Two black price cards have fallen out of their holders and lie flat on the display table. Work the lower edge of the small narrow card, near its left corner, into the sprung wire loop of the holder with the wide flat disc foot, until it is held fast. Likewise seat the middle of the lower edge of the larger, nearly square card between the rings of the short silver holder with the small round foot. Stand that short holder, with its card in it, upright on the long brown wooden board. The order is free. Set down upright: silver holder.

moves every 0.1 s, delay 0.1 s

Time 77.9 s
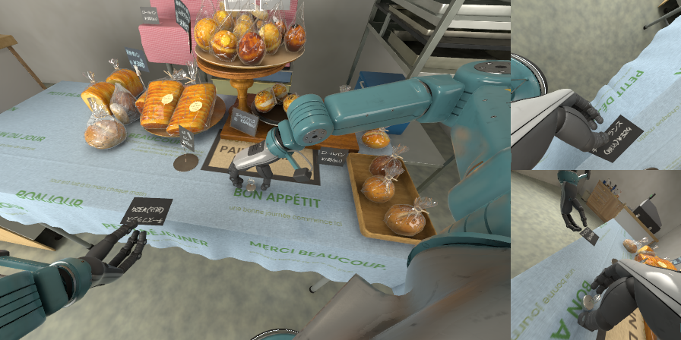C549 R497595322498600500402498518042t515517624i521573625m504574625e594538322 L432604292517527595505404526017t515469625i521437626m504437626e382546204

R503476521503505511500t500501500i500502500m500501500
R503489528504506515500
R504498532505507517500 L501500504
R504501533506507518500 L502500508501500500500
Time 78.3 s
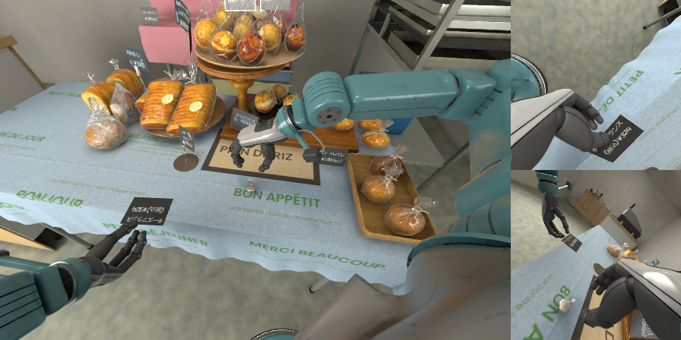C549 R497587329484599505404484524039t515519624i521573625m504574625e600538318 L432604292517527595505404526017t515469625i521437626m504437626e382546204

R504502533506507518500 L503500510
R504502531505507517500 L502500510
R503501524504506514500 L502498510
R502501517503504510500 L501497509
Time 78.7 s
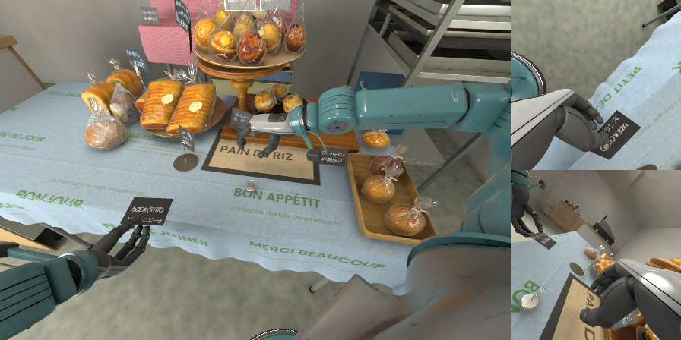C549 R498587345459590516416456532039t515520624i521574625m504574625e607541312 L433604296517526595505403525017t515469625i521437626m504437626e383546209

R501500509 L501498506
hold
R500500500 Lm500499500
hold
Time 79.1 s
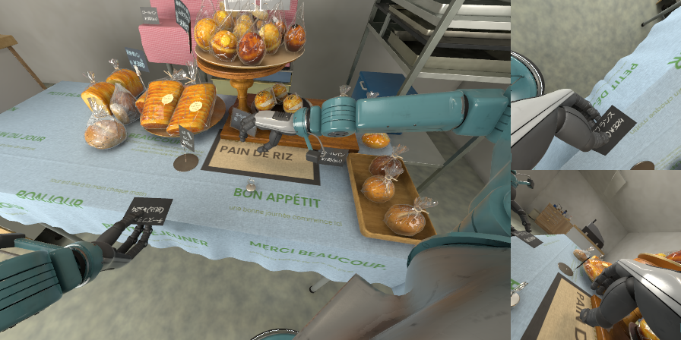C549 R498587348454587519420450533039t515520624i521574625m504574625e607541312 L434603298517526595505403525017t515469625i521437626m504438625e383546210

Lt500494500i500506500m500505500
hold
Lt500494500i500507500m500505500
Lt500494500i500507500m500506500
